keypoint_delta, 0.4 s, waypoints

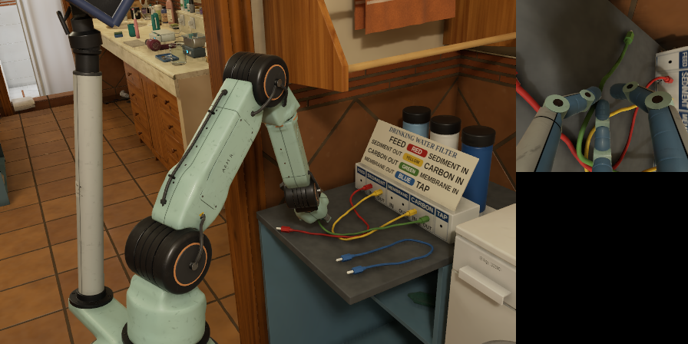R 117 723 1300, 21 64 74, 92 -38 6, 11, tips 0 -10 148, 17 10 146, -10 6 148. Base. Camera 1487, -3 41 91, 100 7 0

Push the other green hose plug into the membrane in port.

R491519509525495497504504493t500502499i500500500m502498499 B500500500
